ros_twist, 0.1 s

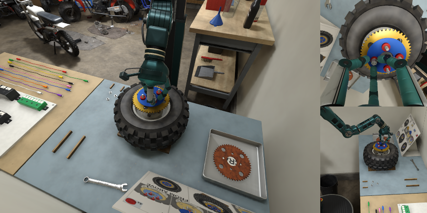R 596 78 219, 0 0 -100, -100 1 0, 23, tips 0 -20 153, 17 10 153, -17 10 152. Base. Camera 954 175 615, -63 -13 -77, -22 98 1

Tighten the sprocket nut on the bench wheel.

twist: {linear: {x: 0.004, y: 0.005, z: 0.004}, angular: {x: 0.00, y: 0.00, z: 0.00}}
gripper: {position: 0.022}
thumb: {thumb_x: 0.000, thumb_y: 0.015, thumb_z: 0.000}
index: {index_x: -0.014, index_y: -0.005, index_z: 0.000}
middle: {middle_x: 0.011, middle_y: -0.003, middle_z: 0.000}
cmd_vel: {linear: {x: 0.000, y: 0.000}, angular: {z: 0.00}}
